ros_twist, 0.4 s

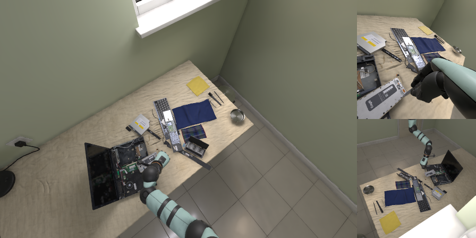R 399 4 873, 9 20 -98, 35 -92 -16, 0, tips 15 38 124, 21 53 126, 5 51 124, -12 43 55, -28 40 51. Base. Camera 246 -34 1777, 30 -22 -93, -59 -81 0

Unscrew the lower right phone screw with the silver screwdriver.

twist: {linear: {x: 0.000, y: 0.000, z: -0.016}, angular: {x: 0.00, y: 0.00, z: 0.00}}
gripper: {position: 0.000}
thumb: {thumb_x: 0.000, thumb_y: 0.000, thumb_z: 0.000}
index: {index_x: 0.000, index_y: 0.000, index_z: 0.000}
middle: {middle_x: 0.000, middle_y: 0.000, middle_z: 0.000}
ring: {ring_x: 0.000, ring_y: 0.000, ring_z: 0.000}
little: {little_x: 0.000, little_y: 0.000, little_z: 0.000}
cmd_vel: {linear: {x: 0.000, y: 0.000}, angular: {z: 0.000}}
